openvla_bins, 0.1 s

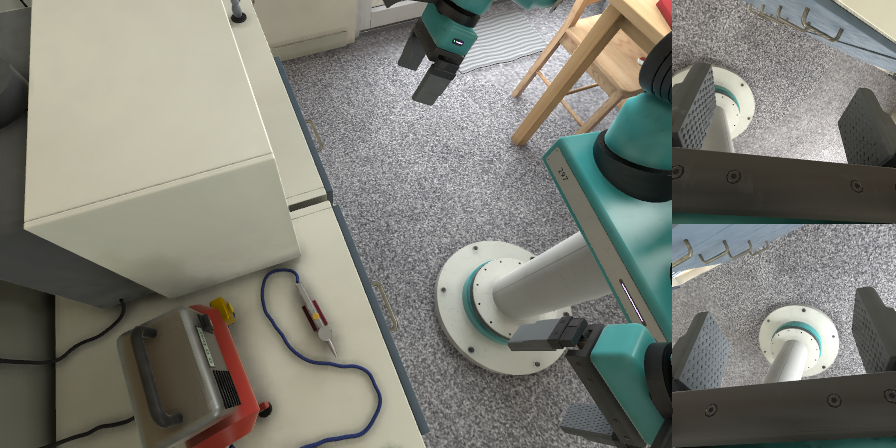R 139 -250 570, -35 57 74, -11 -81 57, 94. L 242 172 375, -43 32 84, -53 -85 5, 94. Camera 1415, 0 -42 -91

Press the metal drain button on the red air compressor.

128 128 128 128 128 128 146 128 128 128 128 128 128 255
